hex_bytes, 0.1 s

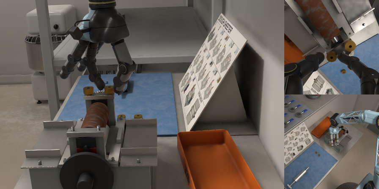R -91 306 913, 1 100 0, -78 0 63, 32, tips 0 -29 176, 30 122 159, 0 27 178, -30 125 157. Camera 503, -1 35 94, 100 4 0

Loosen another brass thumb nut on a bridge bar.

8018067D8801801925C80800800800800800800800800800800800800
